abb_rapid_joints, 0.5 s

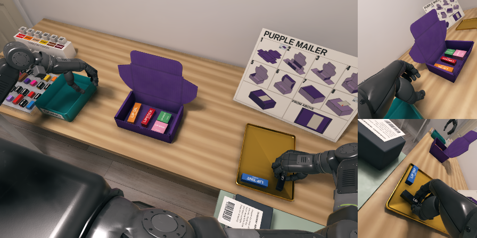R joints 44 66 -56 54 118 -83 -111, 385 -509 20, 0 0 -100, 5 100 0, 13, tips 16 33 123, 21 61 125, 4 60 125, -13 58 122, -28 59 110. L joints 14 41 -4 116 66 -75 -2, 428 232 144, 0 -28 -96, -86 49 -14, 36, tips 15 -21 124, 21 -72 125, 4 -72 125, -12 -73 122, -28 -75 109. Torso joints 334. Base. Camera 9 -253 754, 54 18 -83, 33 -94 2
T_ROB_R: MoveAbsJ [44.3,65.7,-56.3,53.8,117.6,-83.1,-111.4], vmax, fine, tool0;
T_ROB_R: g_MoveTo 13.0;
T_ROB_R: Set_thumb [16.3,32.8,123.2];
T_ROB_R: Set_index [20.6,61.3,125.1];
T_ROB_R: Set_middle [4.3,60.3,124.6];
T_ROB_R: Set_ring [-12.6,58.0,122.0];
T_ROB_R: Set_little [-27.7,58.7,109.5];
T_ROB_L: MoveAbsJ [13.9,41.4,-3.6,115.7,65.9,-75.0,-1.7], vmax, fine, tool0;
T_ROB_L: g_MoveTo 36.2;
T_ROB_L: Set_thumb [14.9,-21.2,124.2];
T_ROB_L: Set_index [21.3,-72.5,125.1];
T_ROB_L: Set_middle [3.8,-72.3,125.2];
T_ROB_L: Set_ring [-12.4,-72.9,122.0];
T_ROB_L: Set_little [-27.5,-74.9,108.9];
Set_torso [334.3];
Set_base [0.0,0.0,0.0];

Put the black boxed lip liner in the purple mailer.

T_ROB_R: MoveAbsJ [48.9,71.0,-56.8,61.0,118.6,-86.3,-105.4], vmax, fine, tool0;
T_ROB_R: g_MoveTo 0.4;
T_ROB_R: Set_thumb [16.5,46.4,118.4];
T_ROB_R: Set_index [20.2,51.9,122.1];
T_ROB_R: Set_middle [4.3,57.0,123.1];
T_ROB_R: Set_ring [-12.7,55.9,121.8];
T_ROB_R: Set_little [-27.8,56.9,109.5];
T_ROB_L: MoveAbsJ [13.9,41.3,-3.7,115.6,65.9,-75.0,-1.7], vmax, fine, tool0;
T_ROB_L: Set_thumb [15.3,-21.0,123.8];
T_ROB_L: Set_index [21.2,-72.7,125.1];
T_ROB_L: Set_middle [3.9,-72.5,125.3];
T_ROB_L: Set_ring [-12.4,-72.8,122.0];
T_ROB_L: Set_little [-27.5,-74.8,108.9];
